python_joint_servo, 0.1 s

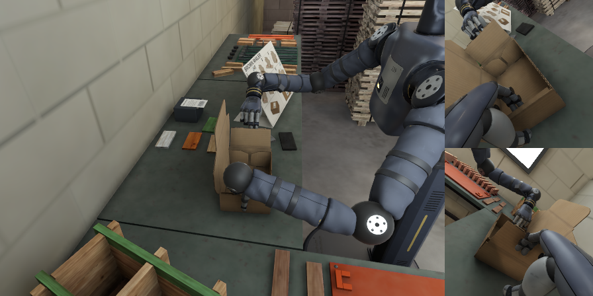R joints 39 29 -38 89 97 -68 -59, 516 -44 926, 1 44 -90, 3 90 44, 63, tips 15 8 124, 24 86 126, 7 86 126, -10 40 66, -22 39 60. L joints 32 39 -21 83 82 -91 -72, 519 262 866, 3 -3 -100, -3 100 -3, 36, tips 15 -21 125, 23 -72 125, 6 -72 125, -10 -40 66, -21 -40 59. Torso joints 711. Base. Camera 454 912 1528, 16 -80 -58, -99 -17 -4
right.servo_j([0.676, 0.510, -0.660, 1.554, 1.697, -1.190, -1.028])
right.gripper.move(0.063)
right.move_thumb(0.015, 0.008, 0.124)
right.move_index(0.024, 0.086, 0.126)
right.move_middle(0.007, 0.086, 0.126)
right.move_ring(-0.010, 0.040, 0.066)
right.move_little(-0.022, 0.039, 0.060)
left.servo_j([0.563, 0.674, -0.370, 1.453, 1.431, -1.580, -1.259])
left.gripper.move(0.036)
left.move_thumb(0.015, -0.021, 0.125)
left.move_index(0.023, -0.072, 0.125)
left.move_middle(0.006, -0.072, 0.125)
left.move_ring(-0.010, -0.040, 0.066)
left.move_little(-0.021, -0.040, 0.059)
torso.move(0.711)
base.move(0.000, 0.000, 0.000)

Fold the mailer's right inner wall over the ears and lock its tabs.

right.servo_j([0.730, 0.407, -0.689, 1.447, 1.702, -1.210, -1.080])
right.move_index(0.024, 0.086, 0.125)
right.move_middle(0.006, 0.086, 0.125)
right.move_little(-0.021, 0.039, 0.060)
left.servo_j([0.569, 0.663, -0.383, 1.407, 1.429, -1.588, -1.275])
left.gripper.move(0.035)
left.move_thumb(0.015, -0.022, 0.125)
left.move_ring(-0.011, -0.042, 0.073)
left.move_little(-0.022, -0.039, 0.058)
base.move(0.000, 0.000, -0.001)
